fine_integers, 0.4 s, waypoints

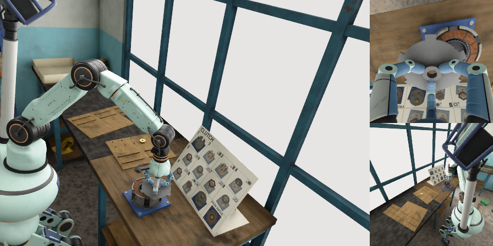R 358 -395 115, 0 0 -100, 62 79 0, 30, tips 0 -23 132, 22 12 131, -19 11 131. Base. Camera -154 -1129 922, 56 68 -48, 81 -56 15
35812,-39492,11549,10219,29654,3,3013,0,-2285,13172,2169,1222,13140,-1858,1076,13138,0,0,0

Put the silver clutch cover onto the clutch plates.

35068,-33791,11728,8430,30295,0,1540,0,-1186,12566,566,323,12138,-358,276,12138,-2,23,-1
